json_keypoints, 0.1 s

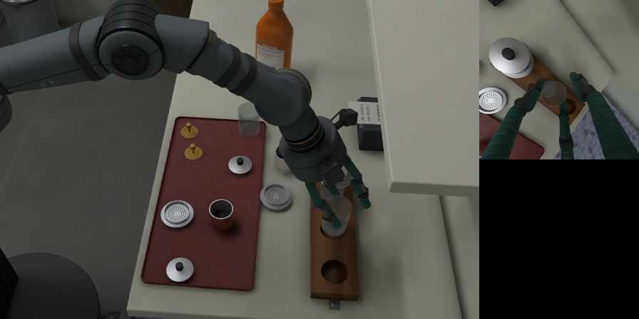R 822 -27 108, 44 -1 -90, 90 -4 44, 60. Camera 673 -662 979, -5 64 -76, 100 7 0
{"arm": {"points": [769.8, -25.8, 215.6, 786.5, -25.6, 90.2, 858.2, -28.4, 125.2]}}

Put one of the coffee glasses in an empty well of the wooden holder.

{"arm": {"points": [770.8, -25.6, 209.6, 804.8, -26.1, 92.7, 841.8, -27.6, 110.7]}}
